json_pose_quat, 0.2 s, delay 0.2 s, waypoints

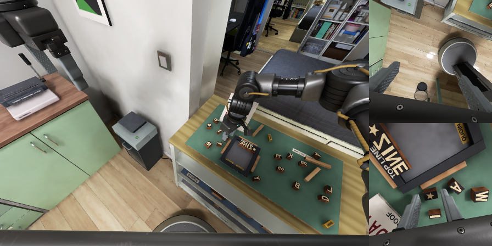R 531 -205 48, 0 0 -100, -59 81 1, 37. L 409 270 449, 0 0 -100, -52 -86 0, 110. Camera 127 1 629, 64 1 -77, 1 -100 0
{"right": {"position": [0.531, -0.205, 0.048], "rotation": [0.001, 0.312, -0.950, -0.003], "gripper": 0.037}, "left": {"position": [0.409, 0.270, 0.449], "rotation": [0.001, -0.964, 0.267, -0.001], "gripper": 0.110}}

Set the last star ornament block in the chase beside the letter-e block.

{"right": {"position": [0.531, -0.205, 0.036], "rotation": [0.001, 0.313, -0.950, -0.003]}, "left": {"position": [0.411, 0.270, 0.450]}}
